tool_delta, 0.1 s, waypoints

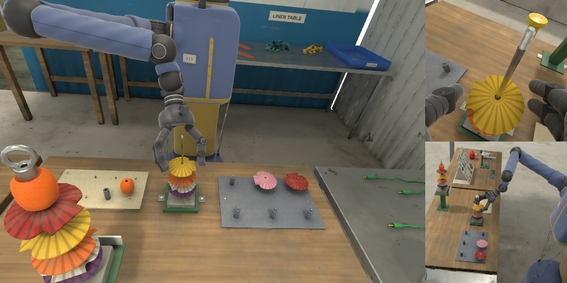R -47 486 536, 22 67 -71, -91 -12 -40, 94, tips 0 -59 177, 15 57 178, -15 59 178. Base. Camera 655, 5 60 80, 100 -9 0

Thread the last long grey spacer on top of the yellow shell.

R500500501500500500501t500500500i500500500m500499500 B500500500
